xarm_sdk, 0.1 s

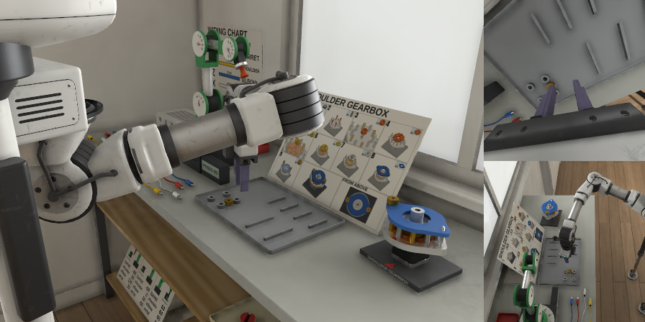R 732 109 83, 0 0 -100, -47 -88 0, 34. Base. Camera -10 -605 538, 67 65 -36, 69 -72 0
arm.set_servo_cartesian([731.7, 108.9, 82.7, 180.0, -0.1, -28.1])
arm.set_gripper_position(259)
base.move(0.0, 0.0, 0.0)

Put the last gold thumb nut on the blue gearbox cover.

arm.set_servo_cartesian([720.4, 150.7, 72.7, 180.4, -0.4, -15.6])
base.move(-0.1, 0.3, 0.0)
